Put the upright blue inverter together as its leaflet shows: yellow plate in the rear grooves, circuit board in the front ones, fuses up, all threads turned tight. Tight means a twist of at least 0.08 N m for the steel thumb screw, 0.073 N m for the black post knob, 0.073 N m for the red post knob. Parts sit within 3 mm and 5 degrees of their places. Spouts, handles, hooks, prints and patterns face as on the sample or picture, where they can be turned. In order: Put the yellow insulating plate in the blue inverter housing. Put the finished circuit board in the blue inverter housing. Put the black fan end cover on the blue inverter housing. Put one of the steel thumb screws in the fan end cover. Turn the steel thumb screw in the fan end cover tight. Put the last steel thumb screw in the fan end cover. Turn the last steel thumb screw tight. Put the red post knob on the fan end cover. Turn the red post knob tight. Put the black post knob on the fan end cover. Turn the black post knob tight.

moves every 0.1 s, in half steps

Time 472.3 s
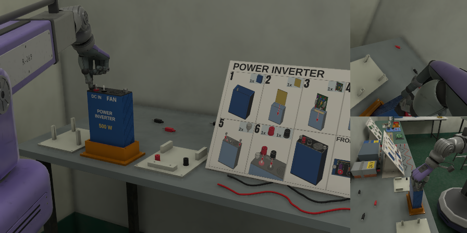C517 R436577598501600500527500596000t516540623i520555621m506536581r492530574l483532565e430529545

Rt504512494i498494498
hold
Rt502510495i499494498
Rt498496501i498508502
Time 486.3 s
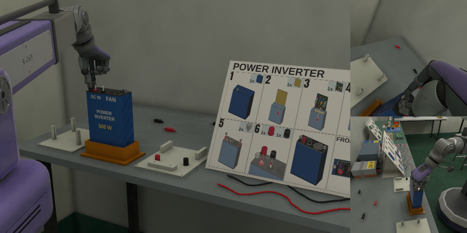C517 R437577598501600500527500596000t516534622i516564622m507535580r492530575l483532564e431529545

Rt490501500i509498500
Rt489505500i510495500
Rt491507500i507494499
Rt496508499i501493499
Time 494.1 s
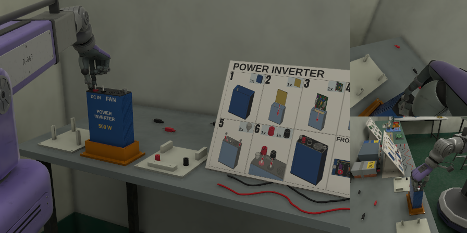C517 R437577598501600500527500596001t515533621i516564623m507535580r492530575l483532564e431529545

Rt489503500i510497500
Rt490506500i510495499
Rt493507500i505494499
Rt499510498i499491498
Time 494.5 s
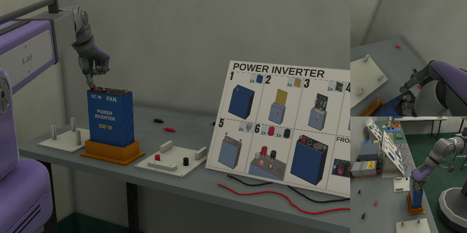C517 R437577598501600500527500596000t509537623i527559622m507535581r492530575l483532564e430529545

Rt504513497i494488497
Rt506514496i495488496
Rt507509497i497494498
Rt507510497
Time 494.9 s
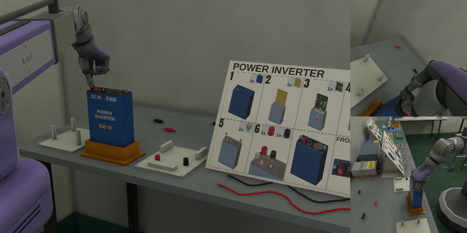C517 R437577598501600500527500596000t511539623i524553621m507536580r492530575l483532564e430529545

Rt507510496i497495498
Rt507511495i497494498
Ri497493498
Rt504511495i497493498
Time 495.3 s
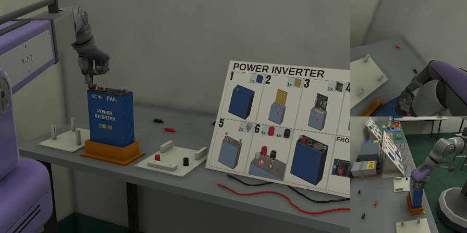C517 R436577598501600500527500596000t517541622i521553621m507535580r492530575l483532564e430529545

Rt503510495
Rt502510495
hold
Rt498494501i497510502
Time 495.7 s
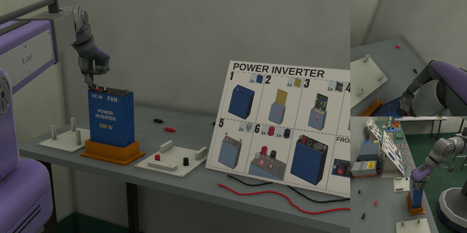C517 R437577598501600500527500596000t518541621i518552620m507535580r492530575l483532564e430529545

Rt498491501i497513503
Rt497492501i498511502
Rt494496500i504504501
Rt490501500i509498500
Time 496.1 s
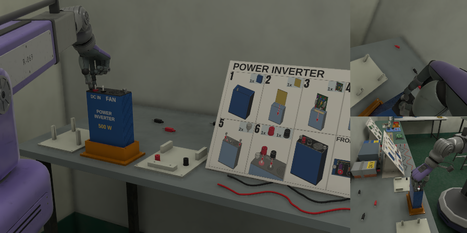C517 R437577598501600500527500596001t513534622i519564623m507535580r492530575l483532564e431529545

Rt489505500i511495500
Rt491507500i507494499
Rt496508499i501493499
Rt503512497i496489497
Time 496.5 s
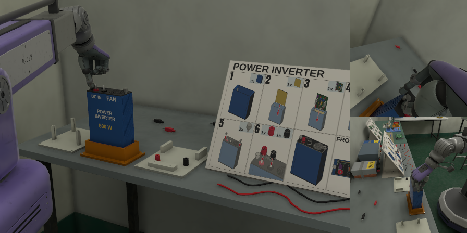C517 R437577598501600500527500596000t509538623i526556622m507536581r492530575l483532564e430529545

Rt506514496i494488496
Rt507510497i496493498
Ri497495498
hold
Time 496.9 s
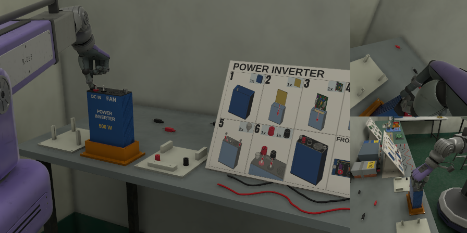C517 R437577598501600500527500596000t512539623i522554621m507536580r492530575l483532564e430529545

Rt506511496i497494498
Rt507511495
Rt506512494i497493497
Rt505511494
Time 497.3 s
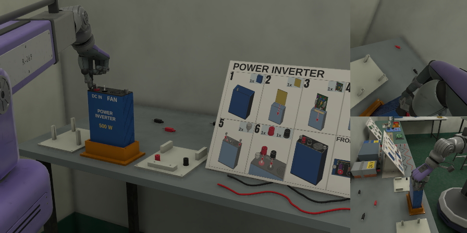C517 R437577598501600500527500596000t518542621i519553620m507535580r492530575l483532564e430529545

hold
Ri500494498
Rt498495501i498508502
Rt498492501i498511502
Rt498491501i498511502
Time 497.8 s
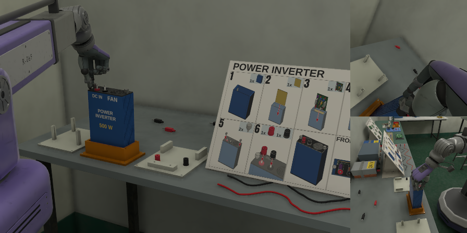C517 R437577598501600500527500596000t517538621i517559622m507535580r492530575l483532564e430529545

Rt495495500i502505501
Rt491500500i507500500
Rt488504500i510496500
Rt490506500i509495499
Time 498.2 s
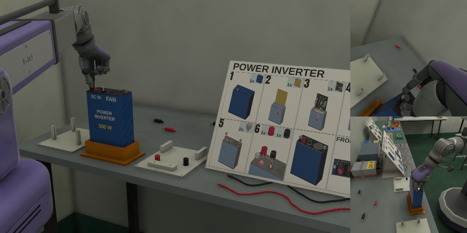C517 R437577598501600500527500596000t511535622i523563623m507535580r492530575l483532564e430529545

Rt494507499i503493499
Rt500510498i497491498
Rt505514496i494488496
Rt507510498i496492498
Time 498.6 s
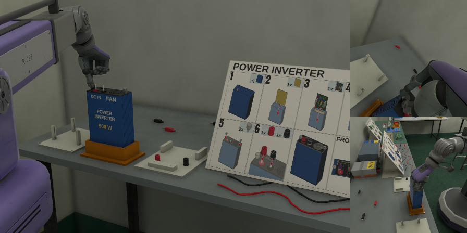C517 R437577598501600500527500596000t510539623i524554621m507536580r492530575l483532564e430529545

hold
Rt507510497i498495498
Rt506511496i497494498
Rt507511495
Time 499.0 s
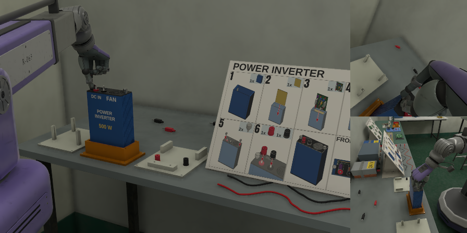C517 R437577598501600500527500596000t512539623i522554621m507536580r492530575l483532564e430529545

Rt507512494i497493497
Ri497493497
Rt503510495
hold
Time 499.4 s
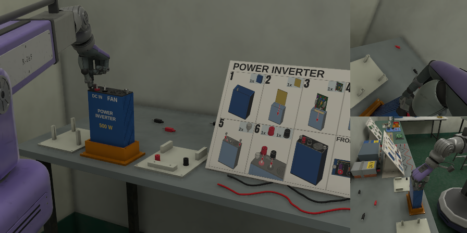C517 R437577598501600500527500596000t518542621i518553620m507535580r492530575l483532564e430529545

Rt498495501i498507502
Rt498493501i498510502
Rt498491500i498511502
Rt497494500i501507501
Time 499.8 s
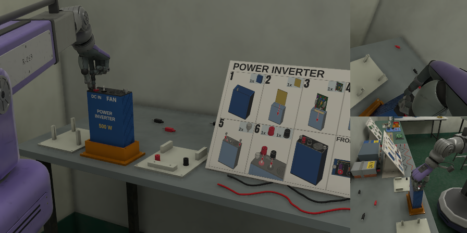C517 R437577598501600500527500596000t516536622i516563622m507535580r492530575l483532564e430529545

Rt493498500i506501501
Rt489503500i509497500
Rt489506500i510494499
Rt492507500i505494499
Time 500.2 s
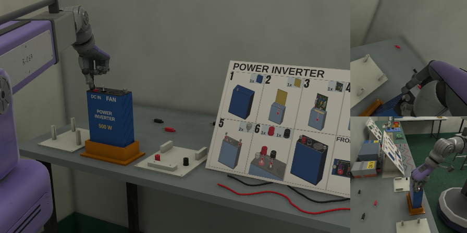C517 R437577598501600500527500596000t510536622i525561622m507535580r492530575l483532564e430529545

Rt498509499i500492499
Rt504512497i495489497
Rt506514496i495488496
Rt507510497i497494498
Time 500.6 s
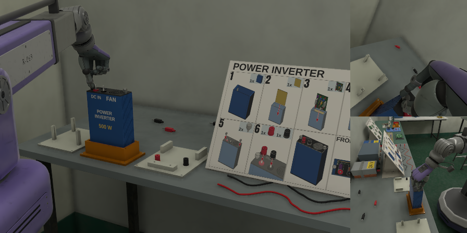C517 R437577598501600500527500596000t511539623i524554621m507536580r492530575l483532564e430529545

Ri497495498
Rt506510496i497494498
Rt506511496i497493498
Rt506511495i497493498
Rt504511494
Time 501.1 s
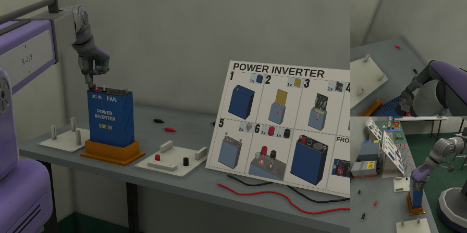C517 R436577598501600500527500596000t516540622i520553621m507535580r492530575l483532564e430529545

Rt504511494i498493497
Ri499494498
hold
Rt499506497i500497499
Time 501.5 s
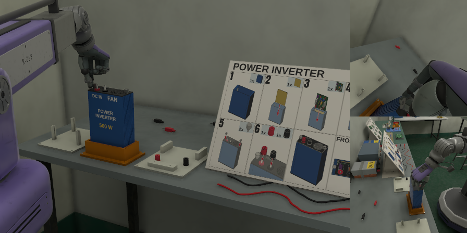C517 R437577598501600500527500596000t518542621i518553620m507535580r492530575l483532564e430529545

Rt499498499i499505501
Rt499492501i498512502
Rt499492501
hold
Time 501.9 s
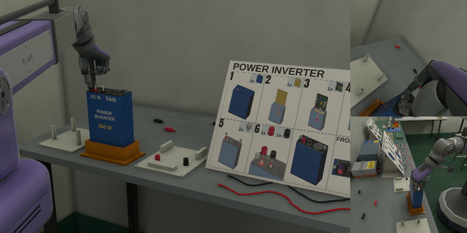C517 R437577598501600500527500596000t516534621i516564622m507535580r492530575l483532564e430529545

Rt499497500
Rt498499500
Rt500501500
Rt500500501m500500502r500501501l500500503
Rt500499501m500501506r499501503l499501506
Rr499501503
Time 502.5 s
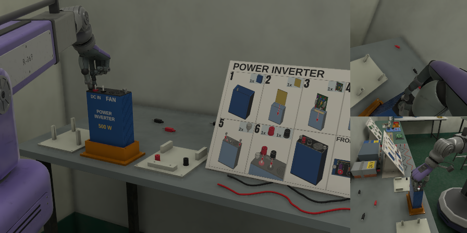C517 R437577598501600500527500596002t515533622i516564623m507535583r492530576l483532567e431529545

Rt500502500i500497500l499500504
Rt500505500i501495499
Rt500505500
Rt500505500i500501500
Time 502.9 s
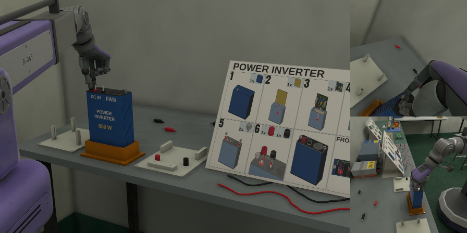C517 R437577598501600500527500596000t515536622i516562622m507536586r491531579l482532570e430529545

Rt500501500i499506501
Rt500504498i499500500r500500498l501500500
Rt501509496i501494499m500499496r501499496l501500497
Rt501511495i501489498m500498496l502499496
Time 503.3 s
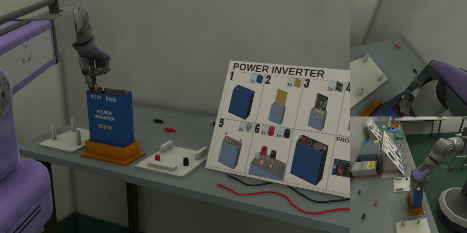C517 R437577598501600500527500596000t515538622i516563622m507536585r491531578l482532569e430529545

Rm500498496r500499496l502499496
Rt501512496i501490498m500498496r500499496l501499496
Rt501513496m500498496r500499496l501499496
Rm500499496r500499496l501499496
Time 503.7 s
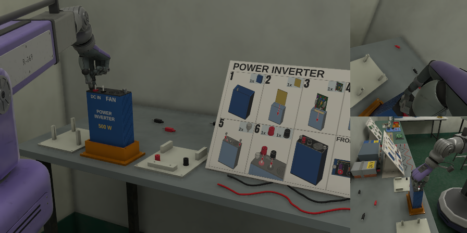C517 R437577598501600500527500596000t515538622i516561622m507534581r492529573l484530563e430529545

Rt501514495m500499496r500499496l501500496
Rm500499496r500499496
Rt501513495m500499496r500499496l500500498
Rm500499496r500499496l500500498
Rm500499496r500500496
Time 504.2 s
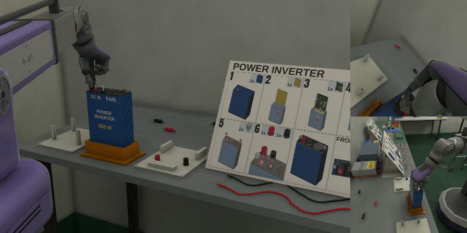C517 R437577598501600500527500596000t515539622i516562622m507532575r492528567l484530558e430529545

Rm500499496l500501499
hold
Rm500500497r500500497
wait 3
Rt501508497m500500502r500500502l500500501
Rt500497500i500503501m500500503r500500503l500500503
Rt499495500i501505501m500501504r500501504
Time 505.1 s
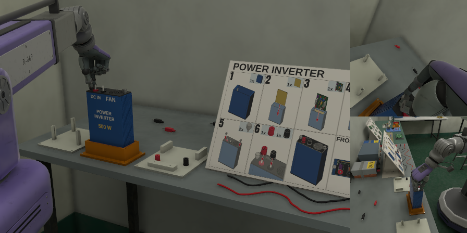C517 R437577598501600500527500596000t515538622i516562622m507532572r492528567l483531557e430529545

Rt496497500i504504501m500501504r500501504l500500503
Rt492501500i508500501m500501504r500501503l500500503
Rt490504500i510496500m500501503r500500503
Rt491506500i507494499m500501503l500501502
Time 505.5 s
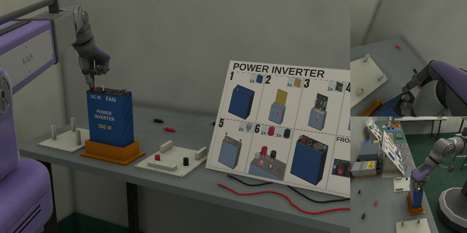C517 R437577598501600500527500596000t511536622i524564623m507533577r492529571l483531561e430529545

Rt495508499i501493498r500500502l500501502
Rt501511497i496490497
Rt505515496i495488497m500499502
Rt507511497i497493498m500499502r500501501l500500501
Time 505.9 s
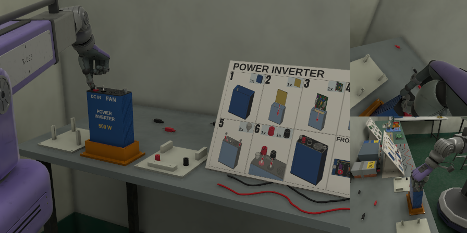C517 R437577598501600500527500596000t511540623i524555621m507535578r492529573l483532563e430529545

hold
Rt506511496i497495498l500500501
Rt506512495i497494498m500499502r500500501
Ri497494498
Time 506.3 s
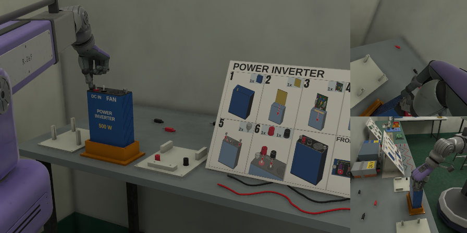C517 R437577598501600500527500596000t515540623i521555621m507535579r492530574l483532564e430529545

Rt504511495i497493498
Rt503511494m500500502
hold
Rl500500501
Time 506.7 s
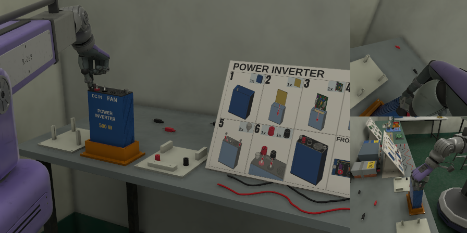C517 R437577598501600500527500596000t518542621i518553620m507534580r492530574l483532564e430529545

Rt498496501i498509502
Rt498493501i497512502
Rt498492501i497512502
Rt496495500i501506501
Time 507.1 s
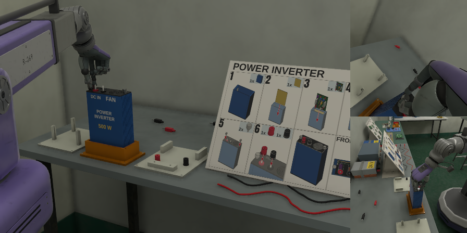C517 R437577598501600500527500596000t517535622i515565623m507535581r492530574l483532565e430529545

Rt492499500i506501501
Rt489503500i510497500
Rt489506500i510494499
Rt493507499i505493499
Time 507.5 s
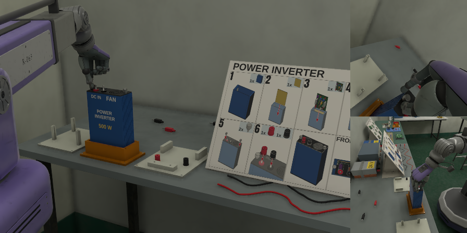C517 R437577598501600500527500596000t509537623i527561622m506535581r492530574l483532565e430529545

Rt499510498i499491498
Rt504514496i495488497
Rt505515495i495489496
Rt506511497i496495498
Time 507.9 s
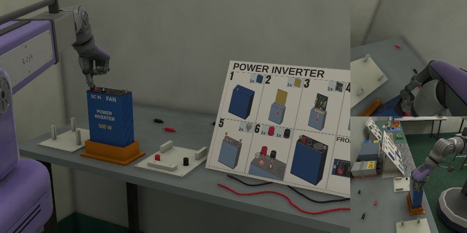C517 R437577598501600500527500596000t511539623i523554621m506536581r492530574l483532565e430529545

hold
Rt506511496
Rt507512495i498494498
Rt506513494i497493498
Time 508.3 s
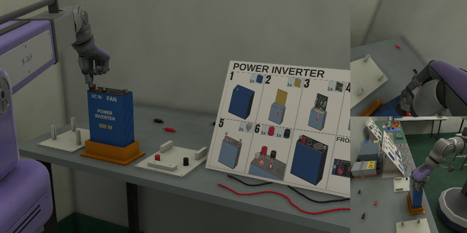C517 R437577598501600500527500596000t516542622i521556621m507536581r492530574l483532565e430529545

Rt504511494
Rt502510495i498493498
hold
hold
Rt498494501i498510502
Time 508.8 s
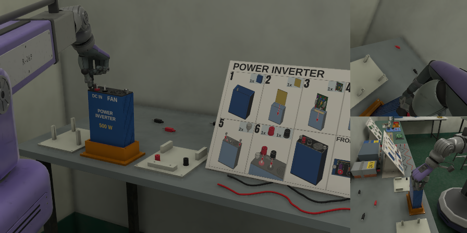C517 R437577598501600500527500596000t518543621i518554621m507535581r492530574l483532565e430529545

Rt498491501i497512502
Rt497492501i498511502
Rt493497500i504504501
Rt490502500i509499501
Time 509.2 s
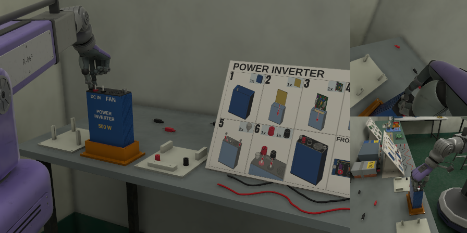C517 R437577598501600500527500596000t514535622i517565623m507535581r492530574l483532565e431529545

Rt489505500i511496500
Rt491506500i507494499
Rt496508498i501492498
Rt502513497i496489497
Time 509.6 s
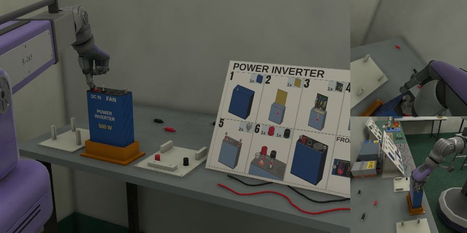C517 R437577598501600500527500596000t509537624i527559622m506536582r492530574l483532565e430529545

Rt505516495i494488496
Rt506511497i496494498
Rt506511497
Rt506511496
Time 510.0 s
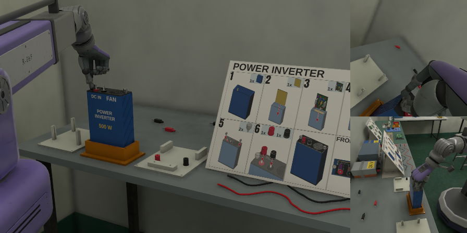C517 R437577598501600500527500596000t512539623i522555621m506536581r492530574l483532565e430529545

Rt507512495i498494498
Ri497494498
Rt505512494i497493497
Ri497493498
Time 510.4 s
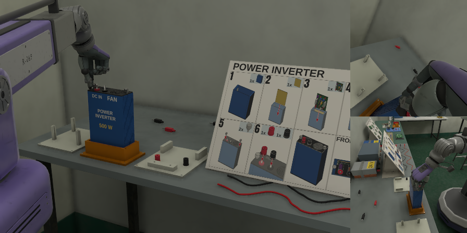C517 R437577598501600500527500596000t518543621i519555621m507535581r492530574l483532565e430529545

Rt502510495
hold
Rt498495501i499508502
Rt498492501i498512502
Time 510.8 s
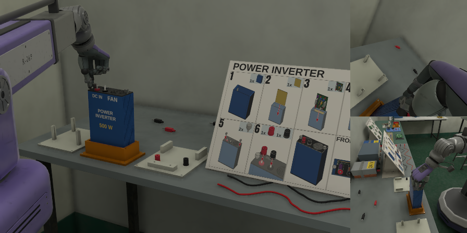C517 R437577598501600500527500596000t518541621i517557621m507535581r492530574l483532565e430529545

Rt498492501
Rt495495500i502505501
Rt491500500i507500501
Rt488504500i510497500
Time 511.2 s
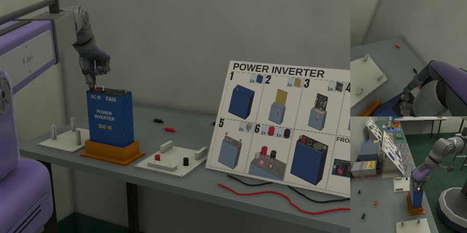C517 R437577598501600500527500596000t512535622i521565623m507535581r492530574l483532565e431529545

Rt490506500i509495499
Rt494507499i504494499
Rt500511498i498491498
Rt505515496i495487497
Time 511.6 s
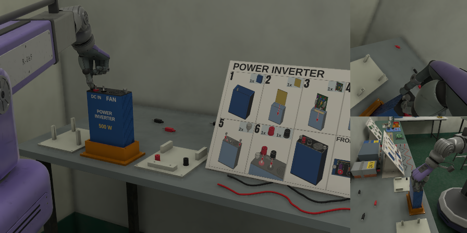C517 R437577598501600500527500596000t510538624i525556621m506536582r492530574l483532565e430529545

Rt507512497i496491498
Ri497495498
Rt506512496i497495498
Rt506512495
Rt506513495i497493498
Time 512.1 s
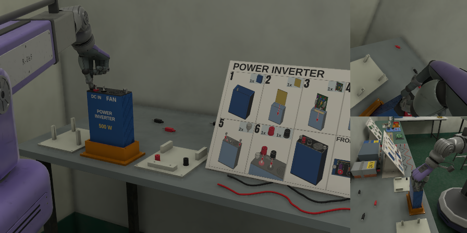C517 R437577598501600500527500596000t514539623i522556621m507536581r492530574l483532565e430529545

Rt506513494i497493498
Ri497492497
Rt502511494
Rt501510495
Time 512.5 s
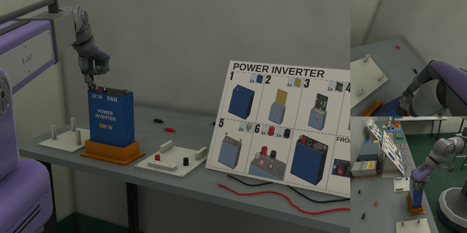C517 R437577598501600500527500596000t519543621i518554621m507535581r492530574l483532565e430529545

Rt498496501i498507502
Rt498493501i498510502
Rt498492501i498511502
Rt496494500i500506501
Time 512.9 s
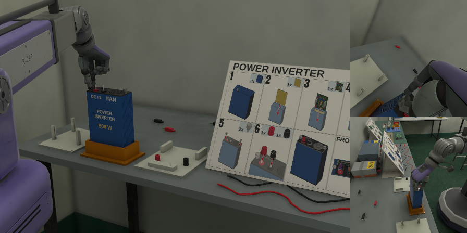C517 R437577598501600500527500596000t517537622i516564622m507535581r492530574l483532565e430529545

Rt492498500i505501501
Rt489502500i509498500
Rt489505500i510495499
Rt492507499i506494499
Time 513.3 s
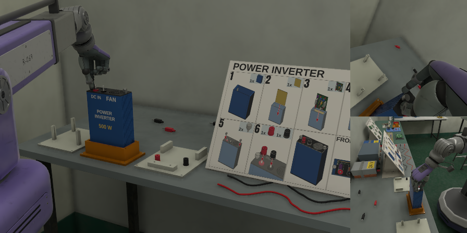C517 R437577598501600500527500596000t510536623i525563623m507535581r492530574l483532565e430529545

Rt497510498i500492498
Rt503514496i495489497
Rt506516496i495488497
Rt507511497i497495498
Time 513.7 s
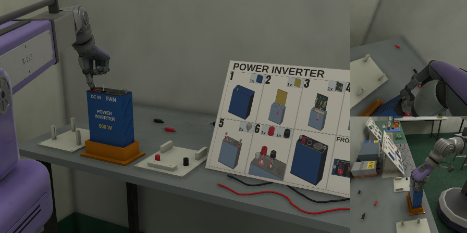C517 R437577598501600500527500596000t511539623i523555621m506536581r492530574l483532565e430529545

hold
Rt506512495i497495498
Rt506512495i497494498
Rt506513494
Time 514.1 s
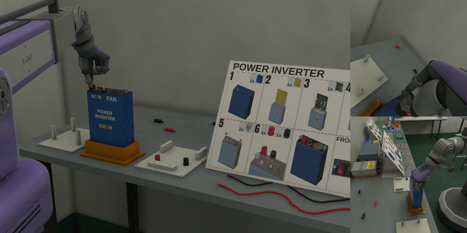C517 R436577598501600500527500596000t515540623i521555621m507536581r492530574l483532565e430529545

Ri498493497
Rt503511495i498493498
Rt502510495
hold
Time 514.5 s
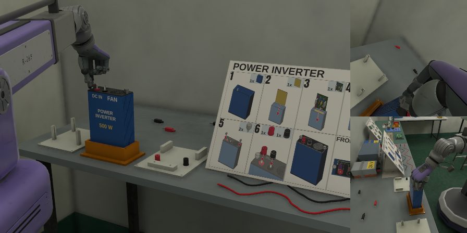C517 R437577598501600500527500596000t519543621i518554621m507535581r492530574l483532565e430529545

Rt498494501i498509502
Rt498491501i498512502
Rt497492501
Rt494496500i503505501
